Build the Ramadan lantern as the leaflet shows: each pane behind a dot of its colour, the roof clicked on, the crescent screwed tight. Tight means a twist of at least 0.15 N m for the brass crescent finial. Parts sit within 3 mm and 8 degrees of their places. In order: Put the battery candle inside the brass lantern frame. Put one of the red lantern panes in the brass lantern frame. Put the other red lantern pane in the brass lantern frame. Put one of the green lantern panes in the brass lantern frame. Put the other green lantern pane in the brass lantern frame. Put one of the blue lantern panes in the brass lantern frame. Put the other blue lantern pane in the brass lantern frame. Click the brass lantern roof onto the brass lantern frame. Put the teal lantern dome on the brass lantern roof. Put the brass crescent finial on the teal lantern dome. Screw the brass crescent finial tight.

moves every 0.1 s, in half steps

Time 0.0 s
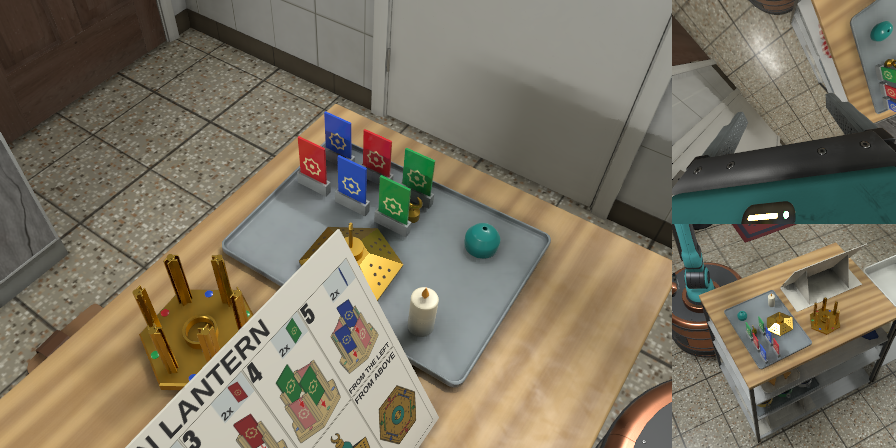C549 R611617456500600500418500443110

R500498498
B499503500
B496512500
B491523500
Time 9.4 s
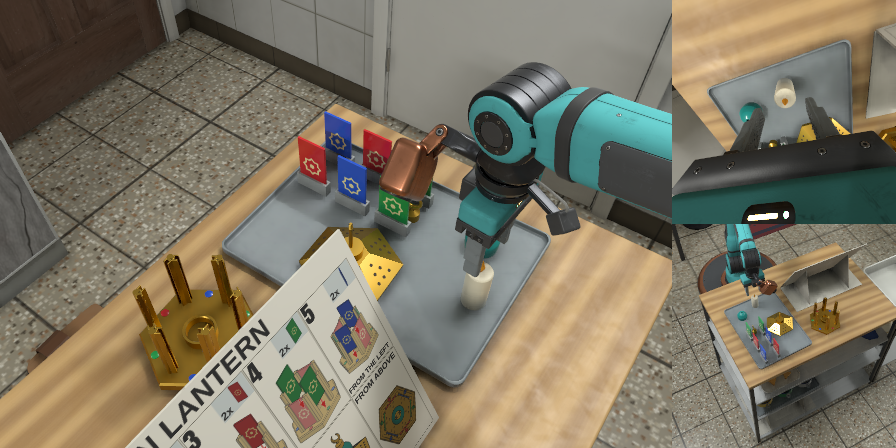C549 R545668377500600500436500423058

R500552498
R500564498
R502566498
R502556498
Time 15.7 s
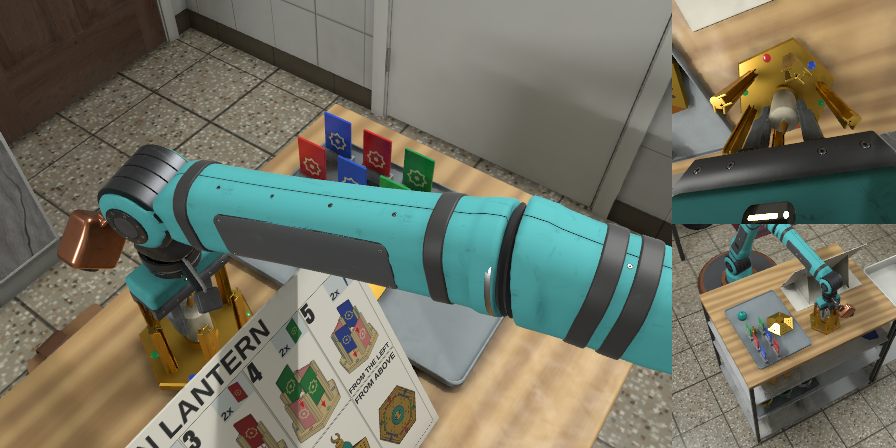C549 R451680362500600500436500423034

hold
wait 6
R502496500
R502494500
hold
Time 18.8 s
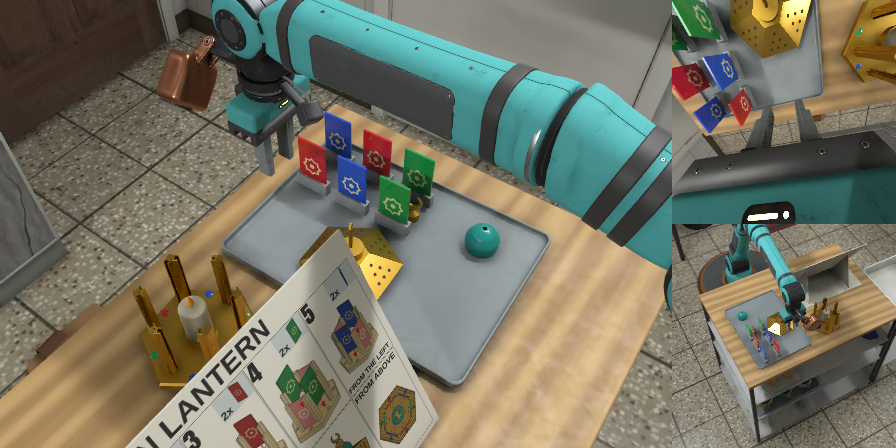C549 R477659414500600500441500419030

R562520614500496500500
R552524591
R538524568502498500500
R524518540502498500500
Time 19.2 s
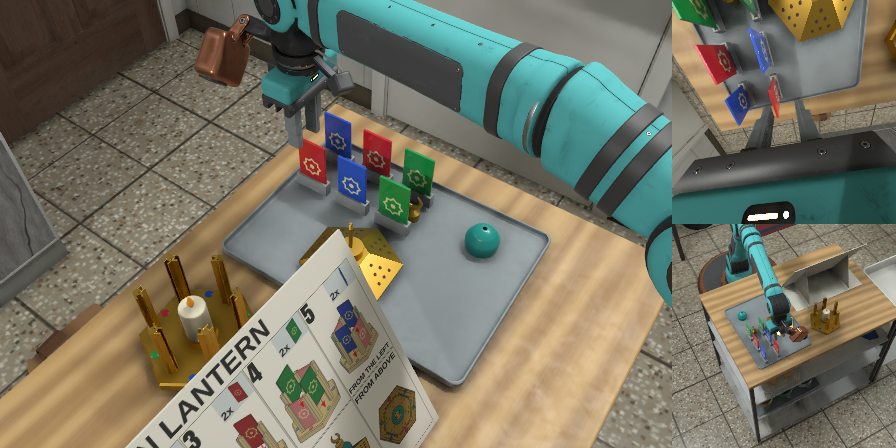C549 R486663430500600499443499418030

R514514521
hold
hold
hold
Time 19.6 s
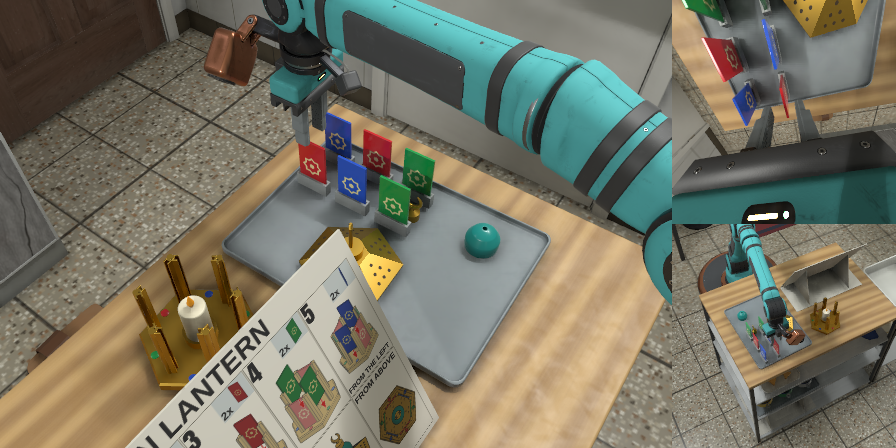C549 R487665433500600500443500418030

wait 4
R500498498
hold
hold
hold
R502504498
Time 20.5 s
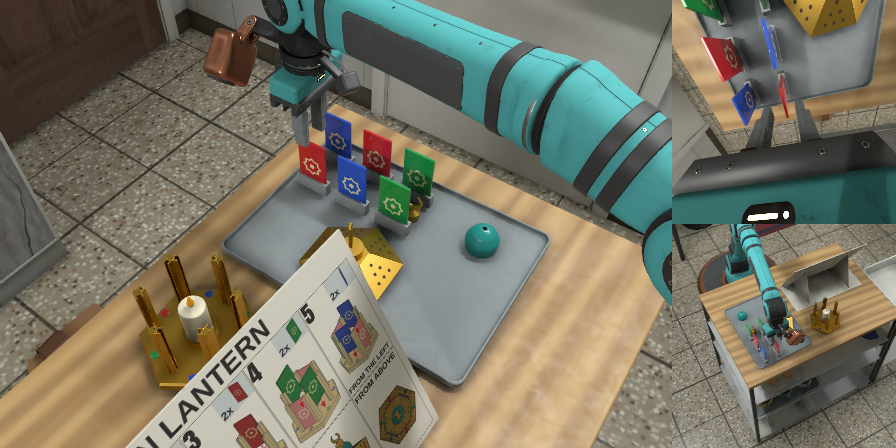C549 R487666432500600500443500418030

R500514498
R500530498
R500542498
R500542498
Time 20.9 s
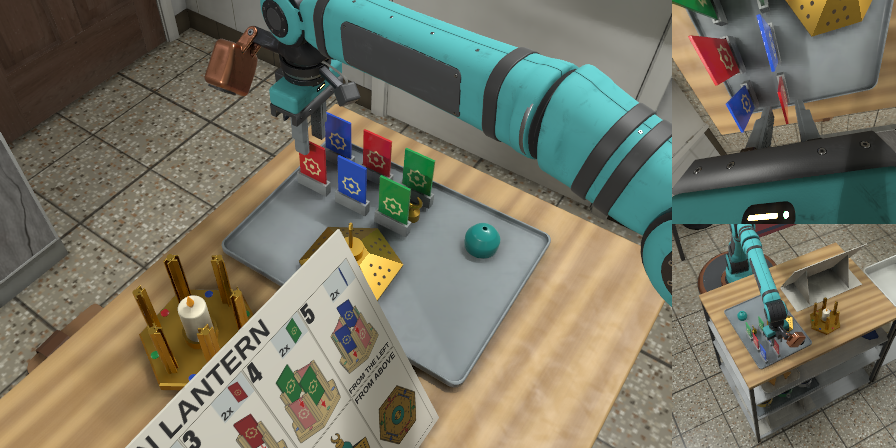C549 R487671432500600500443500418030

R502534498
R502520498
hold
hold
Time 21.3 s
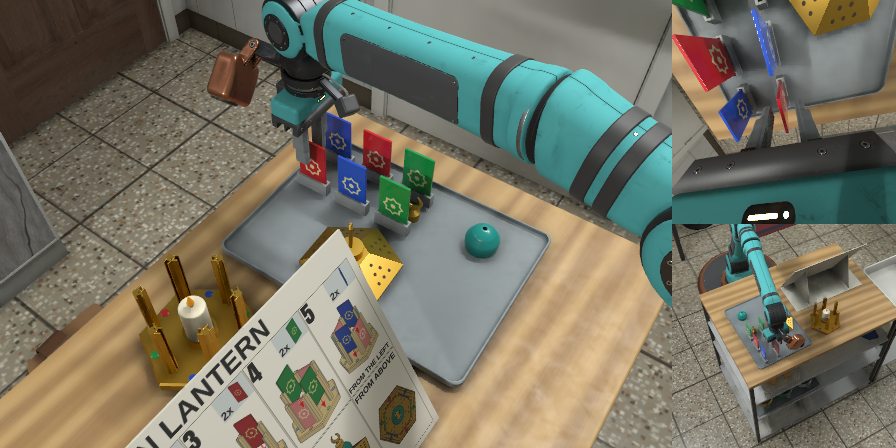C549 R487674432500600500443500418030

R502498498500500500469
hold
hold
hold
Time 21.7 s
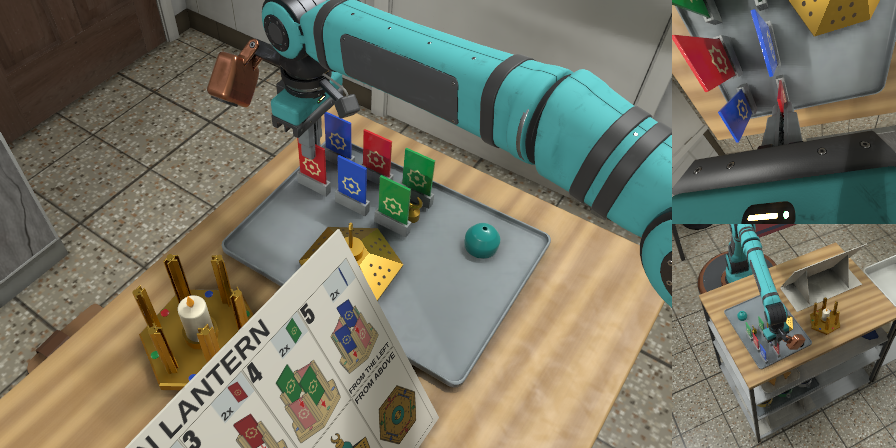C549 R487675432500600500443500418003

hold
hold
R502482500
R500466498
R500444496500502500500
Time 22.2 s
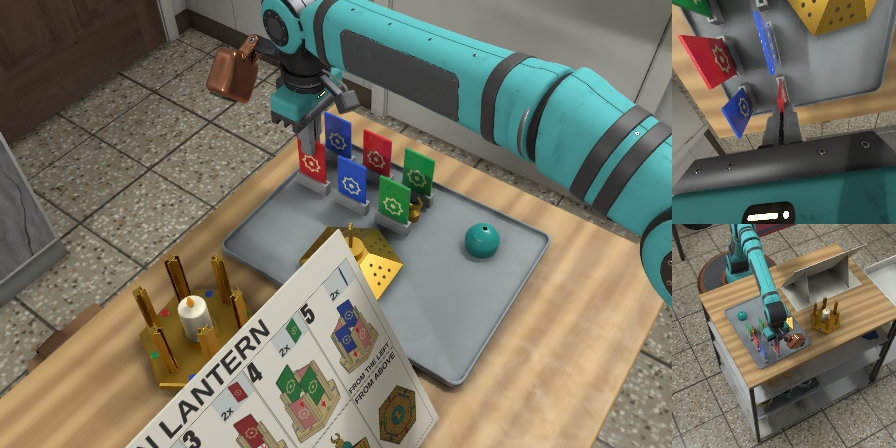C549 R487672432500600500443500418003

R497430488500506500500
R490424461500518500500
R480428434500530502500
R474436413500542500500
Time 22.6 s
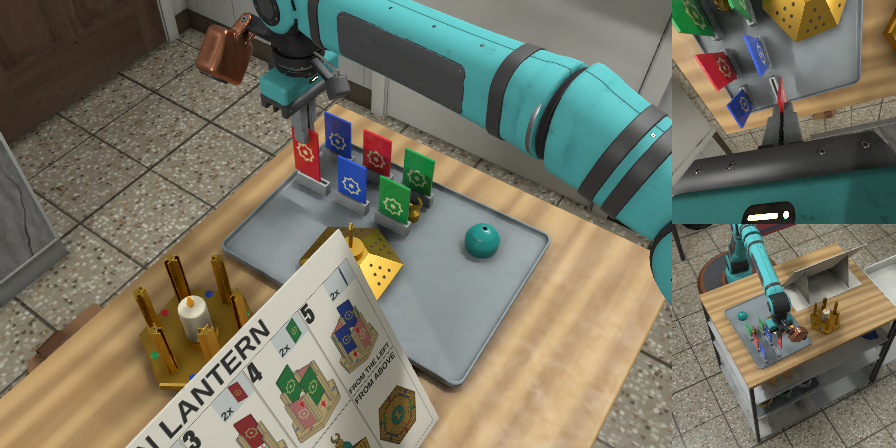C549 R484661426500600500435500424003

R473446405500548500500
R473456405500550500500
R475462407500550500500
R474466411500552502500
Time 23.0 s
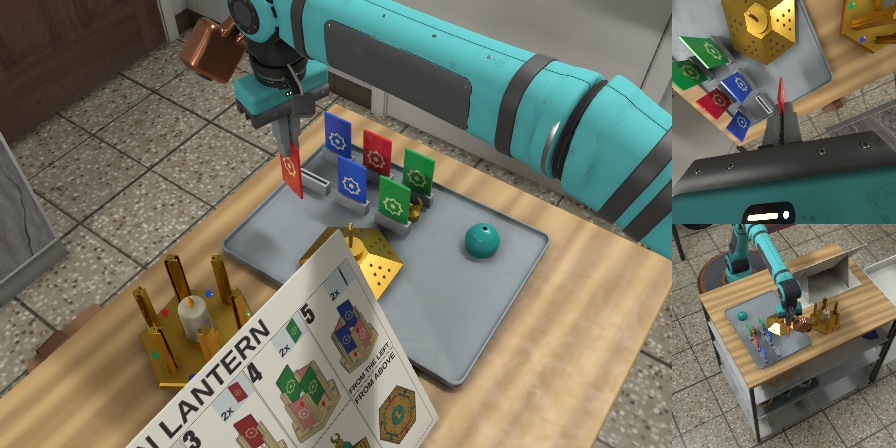C549 R480654411500600501417500445003

R476470415498552500500
R476470417498552500500
R477472420500552500500
R477472420500552500500
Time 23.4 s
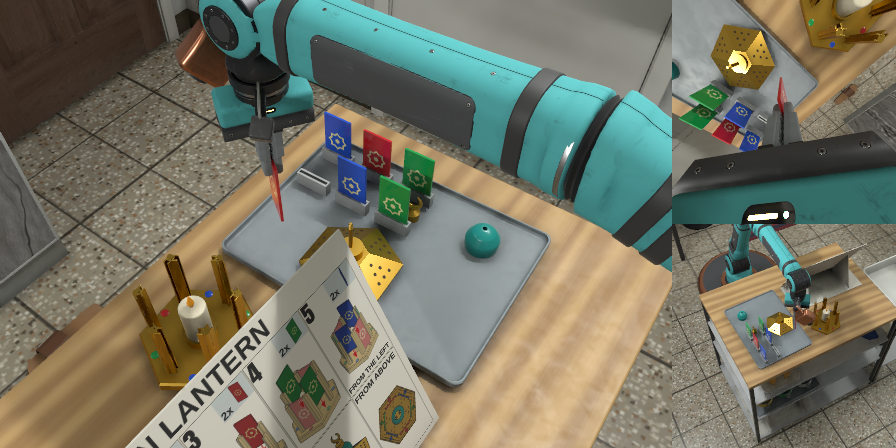C549 R476650398500600500404500471003

R479472422500552500500
R479474420500552502500
R477476420500552502500
R476476417500552500500
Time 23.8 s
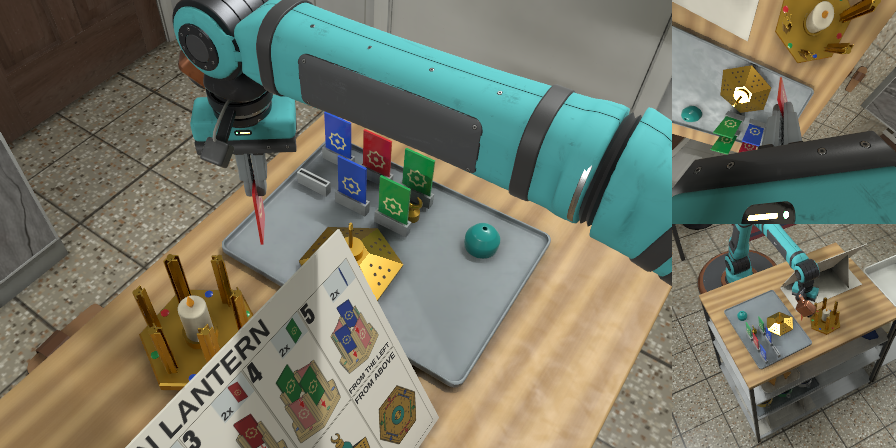C549 R472647385500600501400500500003

R476474415500552500500
R474474411500552500500
R475474407500552500500
R471476399498552500500
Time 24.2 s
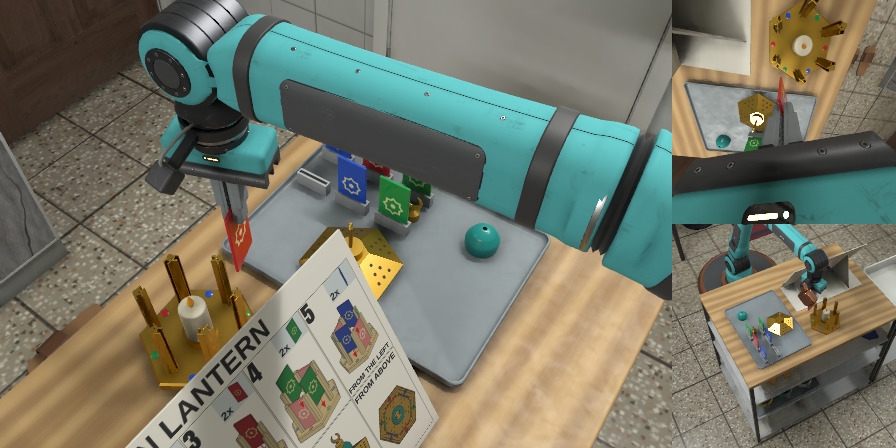C549 R467643371500600501404500529003

R470480395498548500500
R473488405498540500500
R479498420500530500500
R487504447500520500500
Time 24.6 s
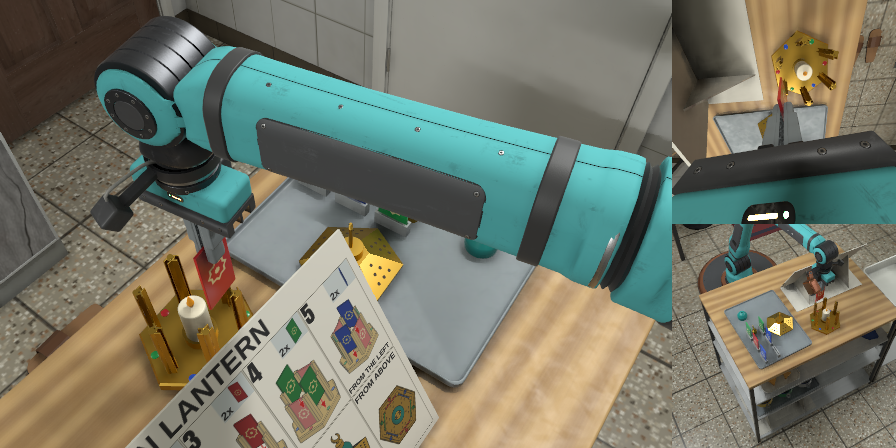C549 R463642357501600501413500549003

R495506469
R499504488
R500502496
R502498498500502502500
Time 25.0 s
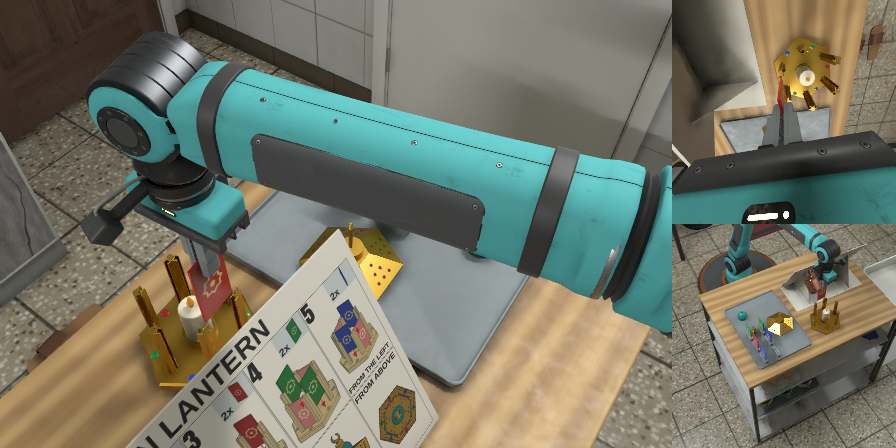C549 R462643354501600500414500552003

hold
hold
hold
R502498500
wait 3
R504504500
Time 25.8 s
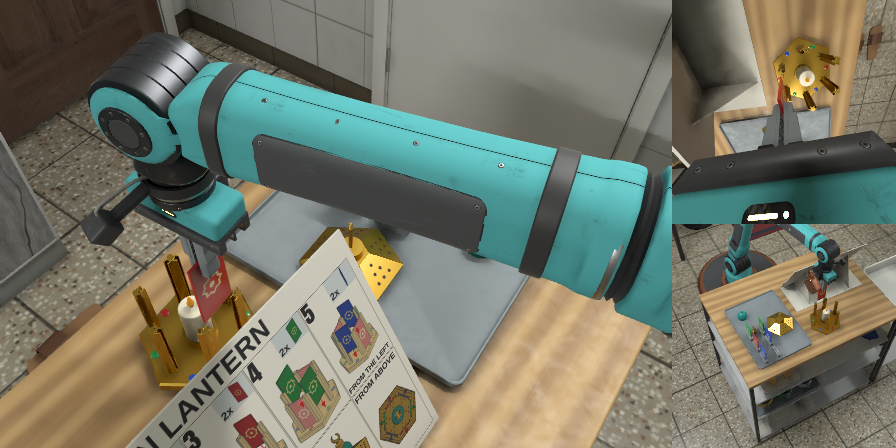C549 R462643354500600500415500552003

R504512500
R506522501
R504530500
R504544500
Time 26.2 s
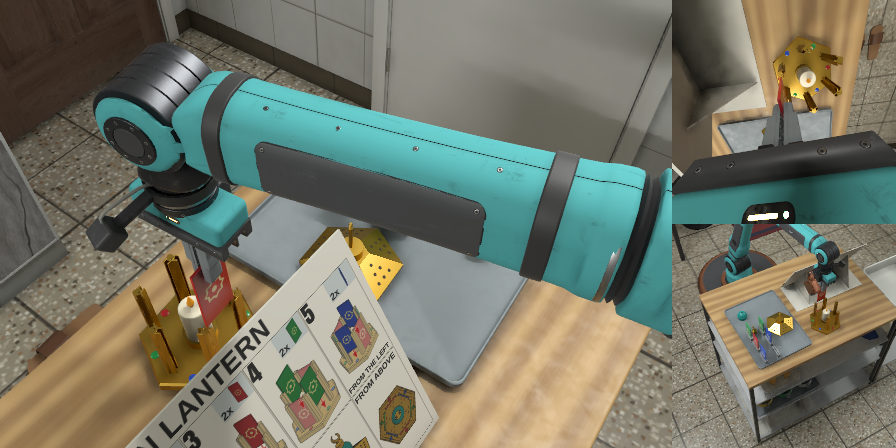C549 R462646354500600500415500552003

R502558500
R502576498
R502588498
R502592498
